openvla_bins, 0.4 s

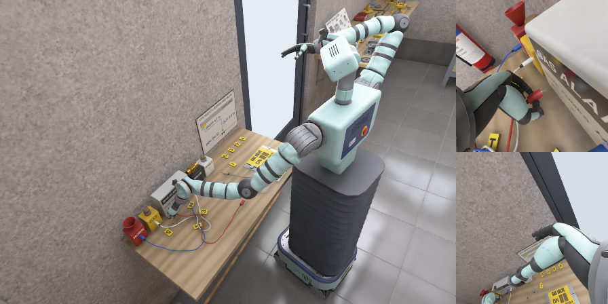R 281 -439 1310, -81 57 -14, -44 -44 79, 81, tips 13 -10 103, 18 89 104, 3 90 105. L -262 308 1423, -3 51 86, 56 -70 44, 4, tips 16 -26 90, 15 -48 92, 5 -37 55. Base. Camera 1186, -11 -73 -67

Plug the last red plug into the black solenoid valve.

128 128 128 128 128 128 255 128 128 128 128 128 128 128 128 128 118 125 135 128 130 129 0 128 128 128 128 128 128 128 128 128 128 128 128
